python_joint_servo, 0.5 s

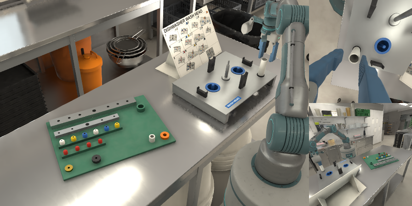R joints 34 48 65 0 67 36, 603 -390 182, 0 0 -100, 94 33 0, 46. Torso joints 278. Base. Camera -444 703 1041, 70 -32 -64, -42 -91 1
arm.servo_j([0.597, 0.842, 1.134, -0.003, 1.164, 0.637])
arm.gripper.move(0.046)
torso.move(0.278)
base.move(0.000, 0.000, 0.000)

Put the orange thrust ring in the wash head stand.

arm.servo_j([0.502, 0.660, 1.442, 0.008, 1.031, 0.727])
arm.gripper.move(0.050)
